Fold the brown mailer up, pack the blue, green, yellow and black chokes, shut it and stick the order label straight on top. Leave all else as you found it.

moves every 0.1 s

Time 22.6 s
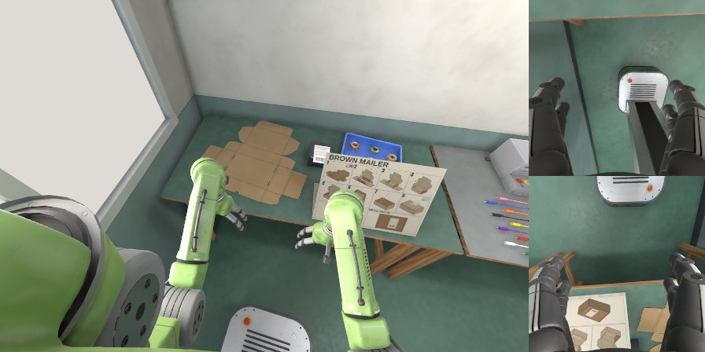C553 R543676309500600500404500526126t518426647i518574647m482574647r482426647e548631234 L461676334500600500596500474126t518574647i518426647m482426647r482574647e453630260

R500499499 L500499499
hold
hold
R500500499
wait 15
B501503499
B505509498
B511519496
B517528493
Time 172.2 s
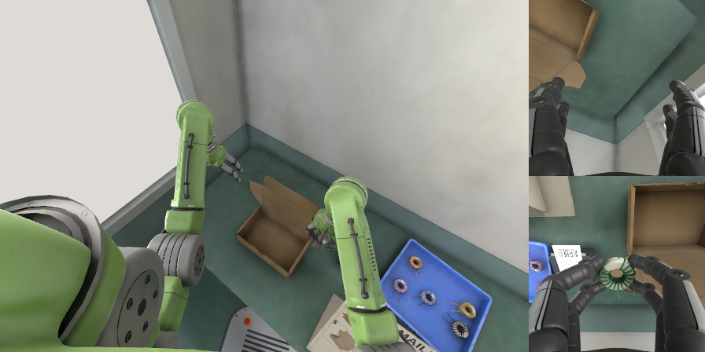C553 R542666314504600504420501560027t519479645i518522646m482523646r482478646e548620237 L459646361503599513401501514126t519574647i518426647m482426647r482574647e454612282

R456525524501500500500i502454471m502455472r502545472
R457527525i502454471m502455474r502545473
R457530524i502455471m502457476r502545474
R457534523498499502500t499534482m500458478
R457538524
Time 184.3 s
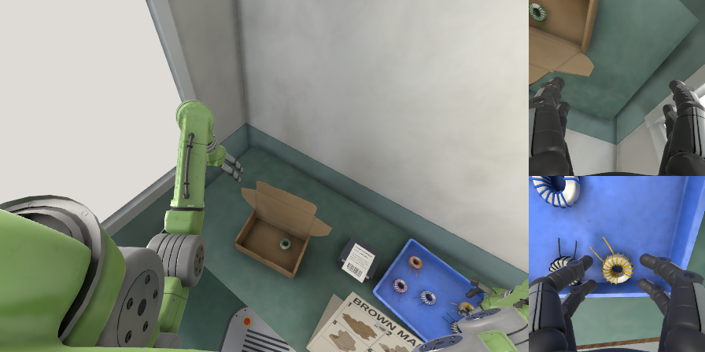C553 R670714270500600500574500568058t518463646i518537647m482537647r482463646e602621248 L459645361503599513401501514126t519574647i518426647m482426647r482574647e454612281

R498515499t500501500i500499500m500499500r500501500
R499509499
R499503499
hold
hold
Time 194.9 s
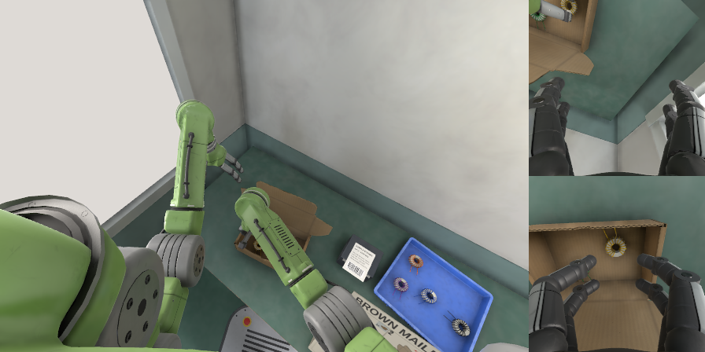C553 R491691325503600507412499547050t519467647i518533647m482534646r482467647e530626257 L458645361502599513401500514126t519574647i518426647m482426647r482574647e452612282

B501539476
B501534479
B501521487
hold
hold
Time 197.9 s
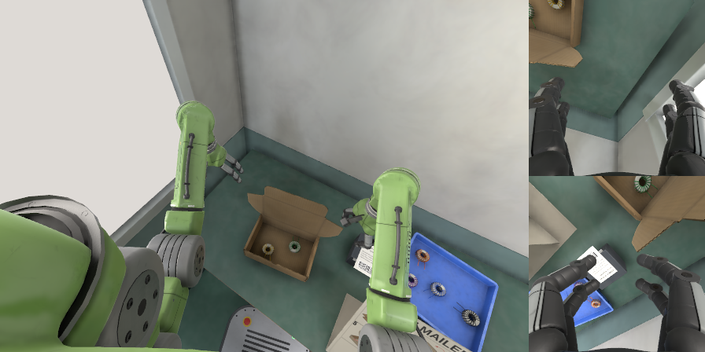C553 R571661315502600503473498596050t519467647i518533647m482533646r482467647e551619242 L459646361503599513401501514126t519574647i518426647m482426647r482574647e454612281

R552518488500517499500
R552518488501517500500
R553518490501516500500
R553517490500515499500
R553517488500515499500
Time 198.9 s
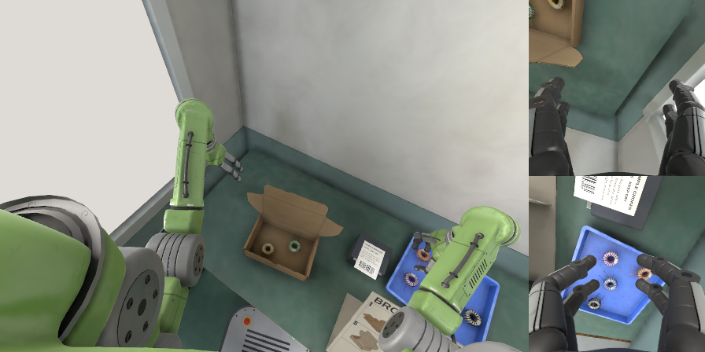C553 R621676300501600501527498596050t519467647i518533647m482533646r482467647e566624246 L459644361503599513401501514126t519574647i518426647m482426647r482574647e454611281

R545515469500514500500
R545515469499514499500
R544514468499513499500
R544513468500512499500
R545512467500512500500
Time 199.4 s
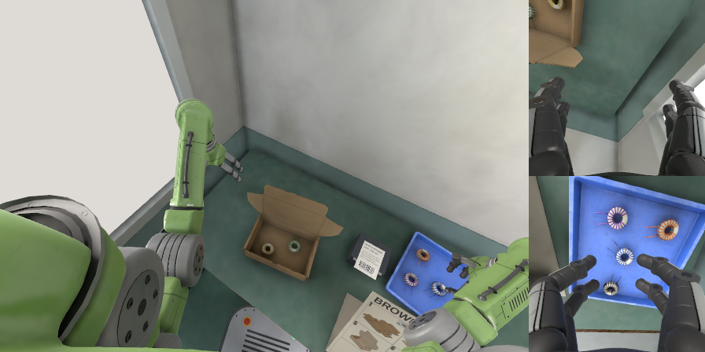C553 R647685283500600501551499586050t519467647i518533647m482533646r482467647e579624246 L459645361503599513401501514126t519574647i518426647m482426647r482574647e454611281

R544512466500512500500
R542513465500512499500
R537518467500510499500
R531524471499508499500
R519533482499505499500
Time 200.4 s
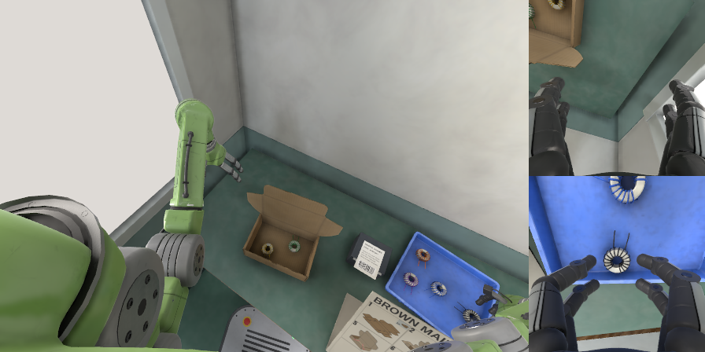C553 R670705264500600500568500573050t519467647i518533647m482533646r482467647e598623244 L458645361503599513401501514126t519574647i518426647m482426647r482574647e453611281

R499501500
R499510500
R499520501
R499523501
R499520500t500502500i500498500m500498500r500502500
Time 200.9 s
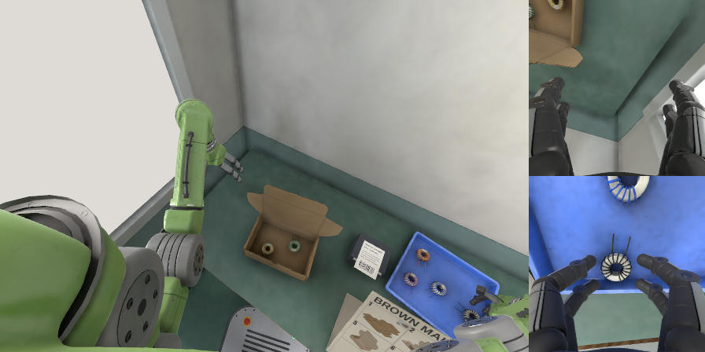C553 R670712265500600500568500573050t519467647i518533647m482533646r482467647e600623245 L459645361503599513401501514126t519574647i518426647m482426647r482574647e454611281

R499514499t500504499i500494499m500494499r500506499
R499508499t500502500i500498500m500498500r500501500
R498503499
hold
Rr500499500
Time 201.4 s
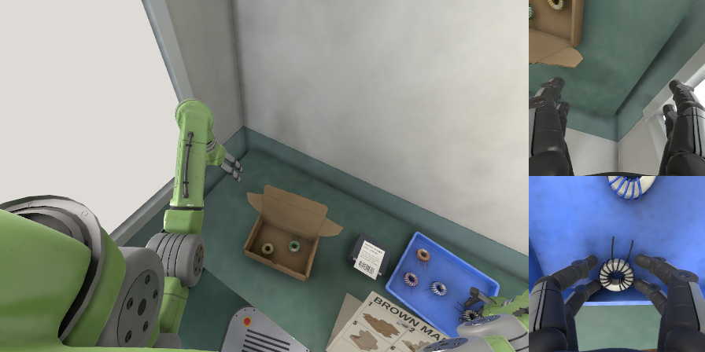C553 R670717264500600500568500573045t519469647i518530647m482531646r482469647e602623246 L458645361503599513401501514126t519574647i518426647m482426647r482574647e454611281

Rt500503500i500497500m500498500r500503500
Rt500505500i500495500m500496500r500505500
Rt500505500i500495500r500505500
Rt500505500i500495500m500496500r500505500
Rt500505500i500495500m500496500r500505500
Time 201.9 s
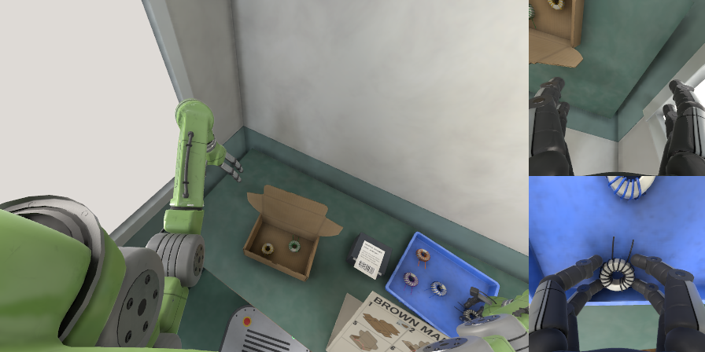C553 R670717264500600500568500573033t519476647i518525647m482527646r482474647e601623246 L458645361503599513401501514126t519574647i518426647m482426647r482574647e454611281

Rt500505500i500495500m500499500r500501500
Rt500505500i500495500m500501500
Rt500506498i500491497m500491498r500510497
Rt500518493i500473489m500472490r500530489
Rt500524488i500464481m500462483r500538482
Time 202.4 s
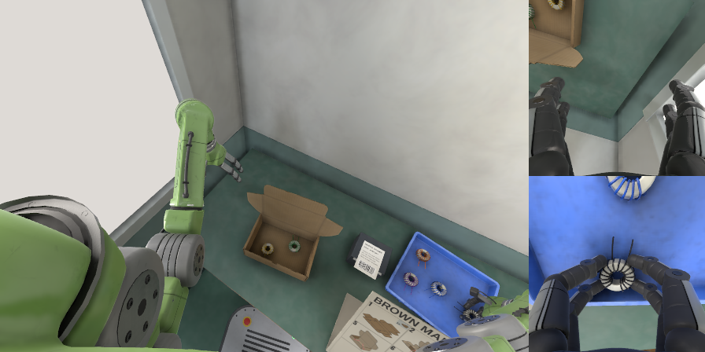C553 R670717264500600500568500573024t519481646i518521646m482525646r482476646e601623246 L458645361503599513401501514126t519574647i518426647m482426647r482574647e454611281

Ri500465482
R499491499
R499483499t499521490i500467483r500537482
R499471499
R499465500t499522490i500465482m500463482r500539481
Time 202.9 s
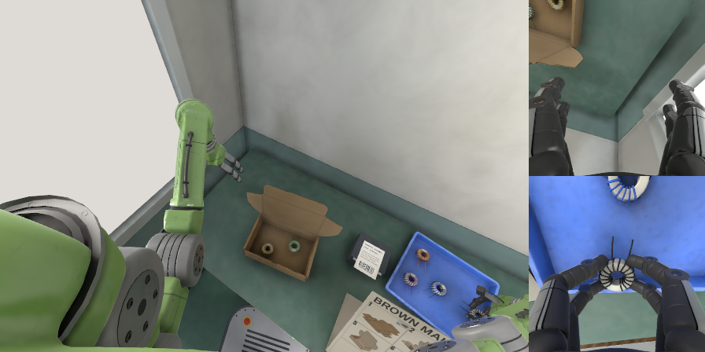C553 R670708264500600500568500573022t519482645i518520646m482524646r482476646e599623245 L458645361503599513401501514126t519574647i518426647m482426647r482574647e453611281

R499474500t499525487i500461478m500459478r500543477
Rt499528485i500457474m500455475r500546473
R499498499t499530483i500455471m500453472r500548470
Rt499529484i500456472
R499496499
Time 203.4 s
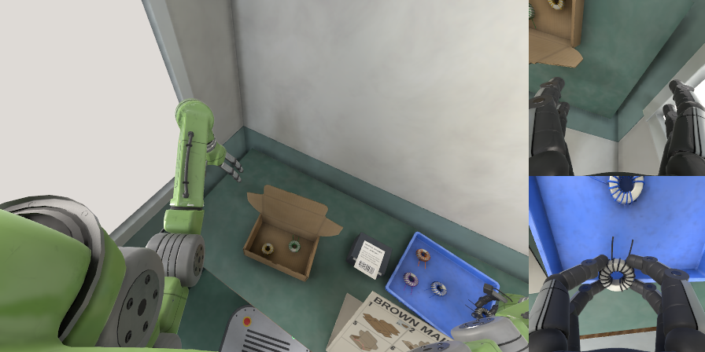C553 R670704264500600500568500573021t519483645i518520645m482524646r482476646e598622244 L458645361503599513401501514126t519574647i518426647m482426647r482574647e453611281

R497480500
R494464503500499500500e490498499
R483461511500495499500e481502501
R469468520500491500500e473506503
R460476526500488500500
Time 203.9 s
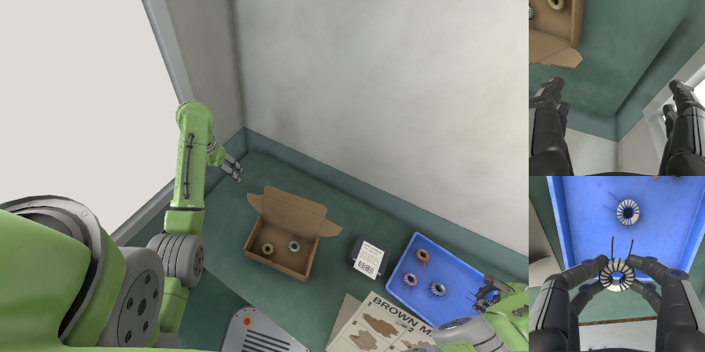C553 R661690271501600500562499579021t519483645i518520645m482524646r482476646e589624245 L458646361502599513401501514126t519574647i518426647m482426647r482574647e454612281

R456482529500486500500
R455485530500485500500
R455484531500486500500
R455484530500486500500
R455485530501486500500
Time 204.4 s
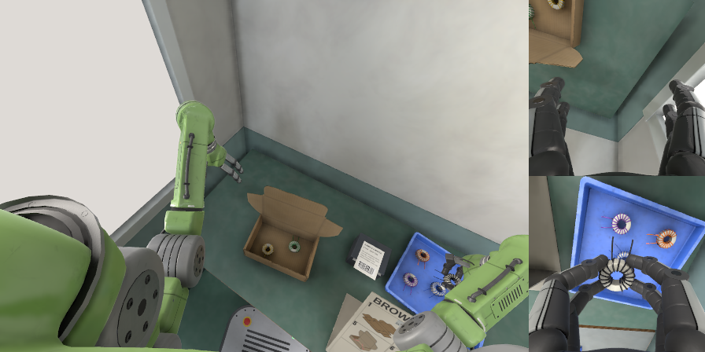C553 R639682286503600500539499592021t519483645i518520645m482524646r482476646e573627245 L459646361502599513401501514126t519574647i518426647m482426647r482574647e454612281

R455485530501486501500
R455484530500485501500
R455484530500485500500
R454485529500485500500
R452484526500485500500
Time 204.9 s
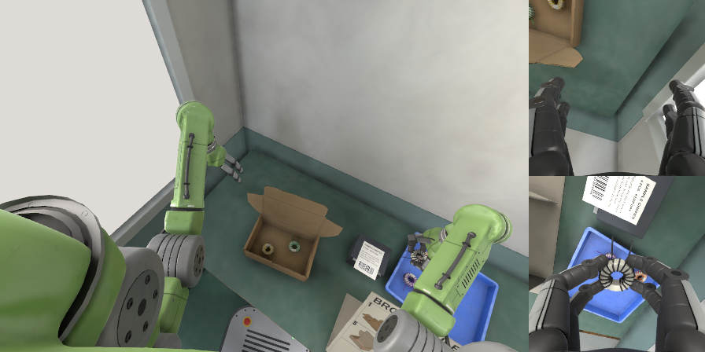C553 R615674302503600501514499599021t519483645i518520645m482524646r482476646e563625245 L459646361503599513401501514126t519574647i518426647m482426647r482574647e454612281

R451483522501484500500
R450482517501484500500
R449481514500483501500
R448481511500482501500
R448481510500482500500
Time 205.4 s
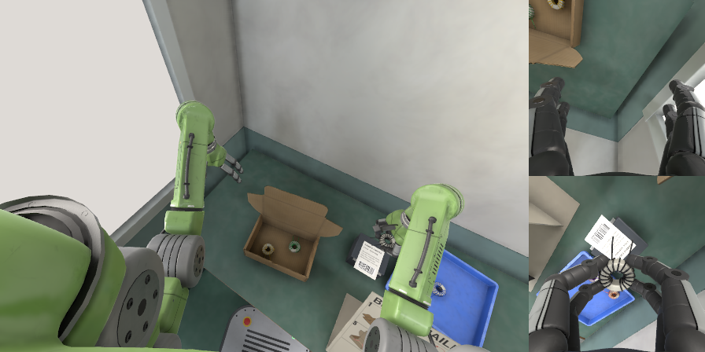C553 R589665311504600502483498599021t519483645i518520645m482524646r482476646e554621242 L459646361503599513401501514126t519574647i518426647m482426647r482574647e454612281

R447482509500482500500
R447483508500482500500e491495496
R446487504500482500500
R446494500500481500500
R449508494500482500500
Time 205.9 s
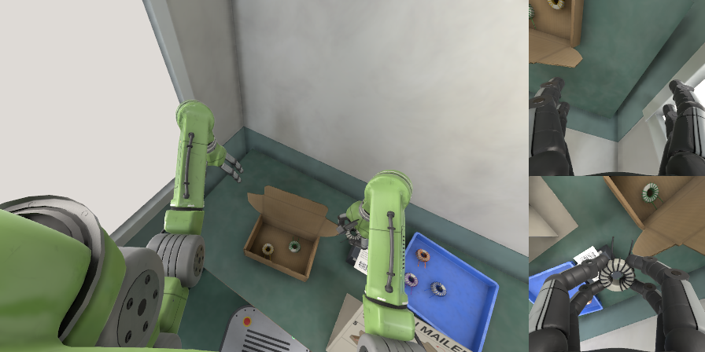C553 R562659313505600504452499588021t519483645i518520645m482524646r482476646e550618238 L459646361503599513401501514126t519574647i518426647m482426647r482574647e454612281

R452522490500483501500
R454530493500483501500
R456532499500484500500
R456533504500484500500
R456533505500484500500
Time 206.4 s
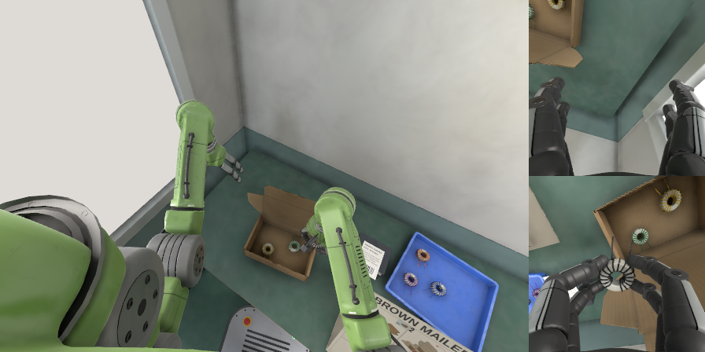C553 R538675313504600505428500570021t519483645i518520645m482524646r482476646e548625235 L459645361503599513401501514126t519574647i518426647m482426647r482574647e454612281

R458533506501485500500t499528485i501456472m501453471r501548470
R460535505501486500500i501456472m501453471r501548470
R468538503501488501500i501456472m501454471r501548470
R477541500501492501500i501456472m501454471r501548470
R488543498500496500500i501456472m501454471r501548470
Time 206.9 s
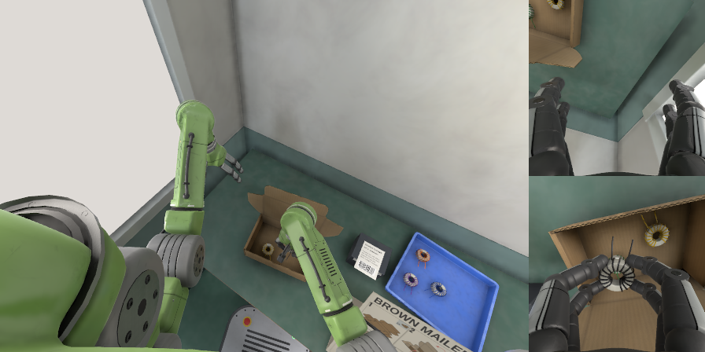C553 R521696315504600506416500554021t519482645i518519645m482524646r482476646e546632238 L459646361503599513401501514126t519574647i518426647m482426647r482574647e454612281

R495543497500498500500i501456472m501454472r501548470
R499538496i501456472m501454472r501548470
R500534496501500501500i501456472m501454472r501548470
R500529497t498528485i501456472m501454472r501548470e500511499 Le500499501
R500523498t499522489i501465481m501463481r501539480
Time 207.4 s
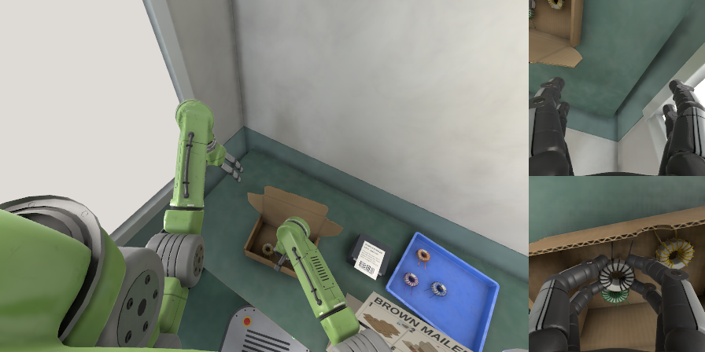C553 R520713314503600506415500553021t519482645i518519645m482524646r482476646e545636239 L459645361503599513401501514126t519574647i518426647m482426647r482574647e454611281

R500514498t500508497i500487496m500486496r500515496
R500505499t500499500i500500501m500500501r500500501
R500501499t500499500i500501500m500501500r500499500
Rt500499500i500501500m500501500r500499500
Rt500499499i500501499m500501499r500499499
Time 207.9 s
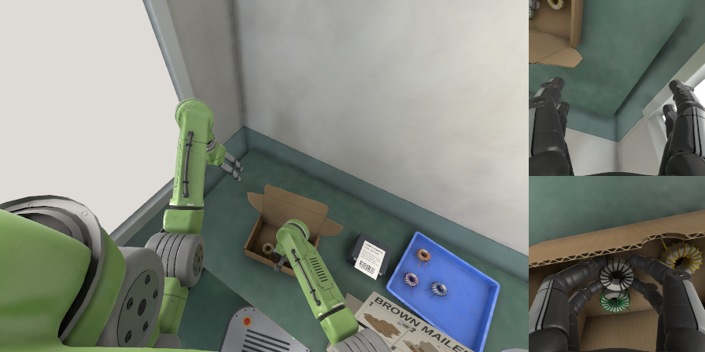C553 R520716313503600506415500553027t520480645i518522646m482527647r482473647e545637239 L459644361503599513401501514126t519574647i518426647m482426647r482574647e454610281

Rt500498499i500502499m500502499r500499499
Rr500499499
hold
Rm500499500
Rm500498500
Rm500497500
hold
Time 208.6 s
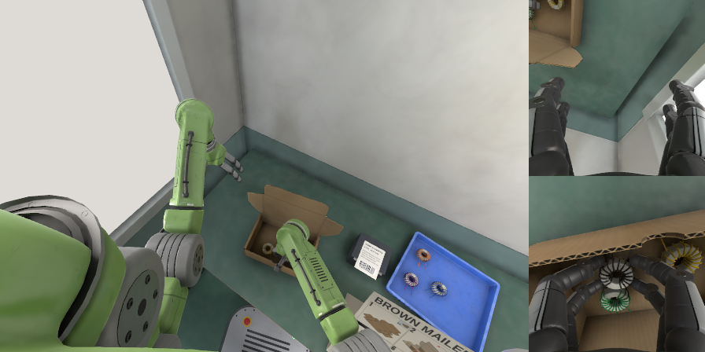C553 R520716313503600506415500553030t520478645i518524645m482527646r482472646e545637239 L459644361503599513401501514126t519574647i518426647m482426647r482574647e454610281

hold
R499479499t500499500i500501500m500499500r500499500e501491498
R499459498m500500501
R500449498t499497501i500503500m500501500
R502451496t499494502i500505501m500504501r500498501
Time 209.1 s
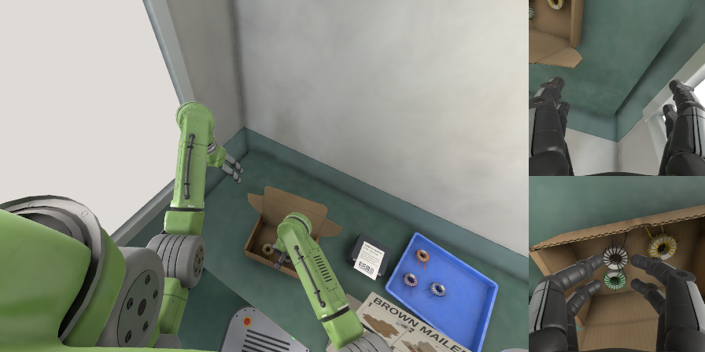C553 R520701313503600507415499553034t519476645i518526645m482527646r482471646e546635237 L459646361503599513401501514126t519574647i518426647m482426647r482574647e454612281

R507450496500501500500t499492501i500508501m500506500r500496500
R516452496499503500500t500493501r500496500
R529458496498505500500m500504500
R540463497498507501500
R545466498498508501500
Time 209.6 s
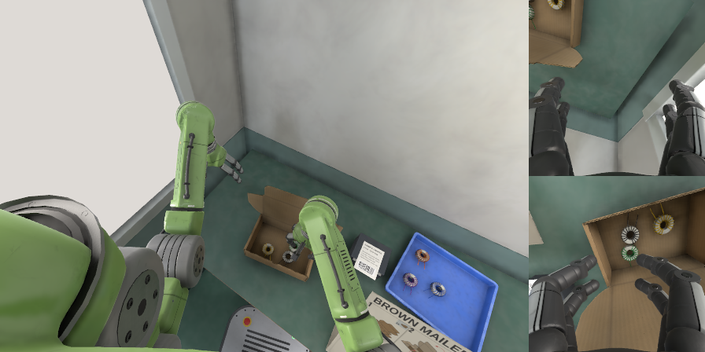C553 R533679312502600505420498560049t519468646i518533646m482533646r482467646e548628234 L459646361503599513401501514126t519574647i518426647m482426647r482574647e454612281

R545467500498508501500
R545466501498508501500
R546467502498508500500
R547471504498509500500
R549477506499509500500
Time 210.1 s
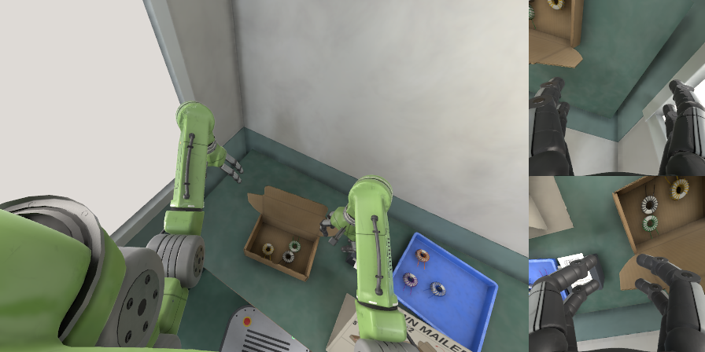C553 R557663313500600502430499571049t519468646i518533646m482533646r482467646e549621237 L459646361503599513401501514126t519574647i518426647m482426647r482574647e454612281

R552490505499509501500t499499500
R553504501498509501500
R554513497498509501500e511509513 Le500499500
R553517494499508500500
R552519490499508500500
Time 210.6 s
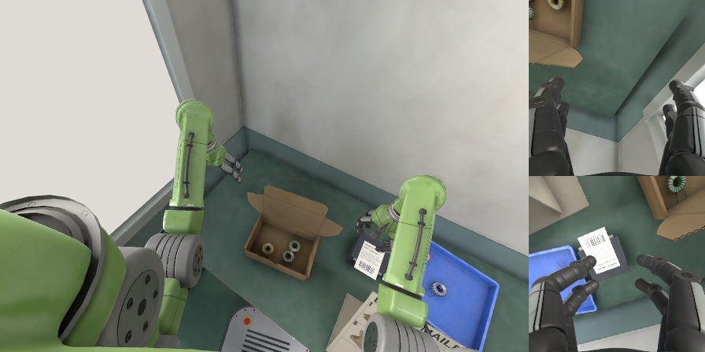C553 R585666313497600499442499581050t518467646i518533646m482533646r482467646e554620245 L459645361503599513401501514126t519574647i518426647m482426647r482574647e454610280

R550519487499508500500
R549519484499508500500
R549519481499508500500
R549518480499508500500
R549517479499507500500
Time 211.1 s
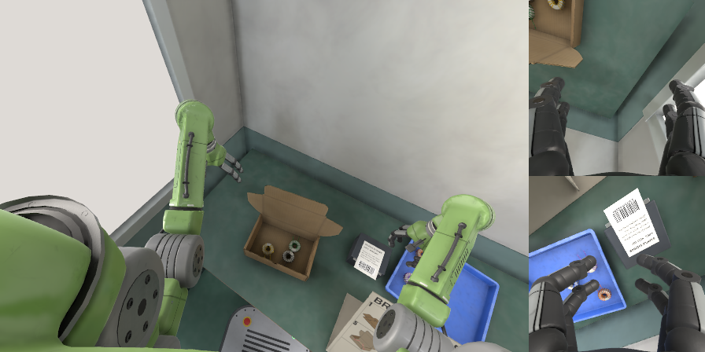C553 R611676304495600498454500589050t518467646i518533646m482533646r482467646e563624248 L459645361503599513401501514126t519574647i518426647m482426647r482574647e454610281

R549516480499507500500
R549516480499507500500
R549516479499506500500
R548516478499506500500
R547518477500506499500
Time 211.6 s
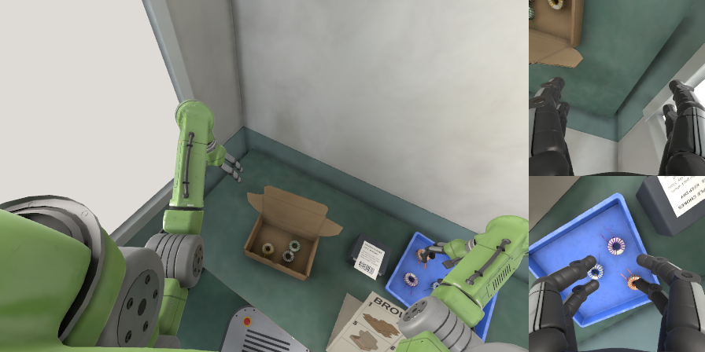C553 R637684293492600497465500594050t518467646i518533646m482533646r482467646e577624251 L459645361503599513401501514126t519574647i518426647m482426647r482574647e454610280

R546520478500505499500
R541526480499505499500
R533532484499504499500
R519539490
R508539496
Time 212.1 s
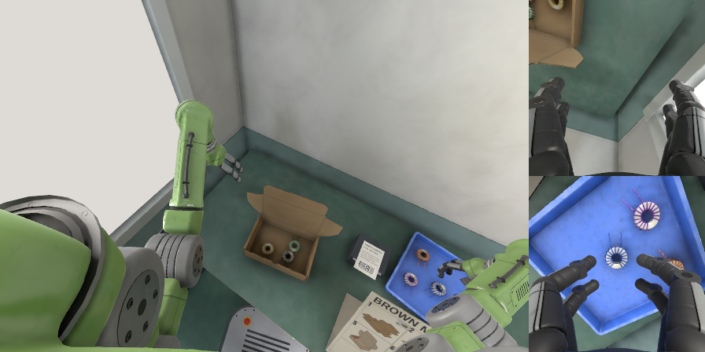C553 R653701286491600496471501596050t518467646i518533646m482533646r482467646e591624253 L458645361503599513401501514126t519574647i518426647m482426647r482574647e453610281

R500526499
hold
R498501500500500499500
hold
hold
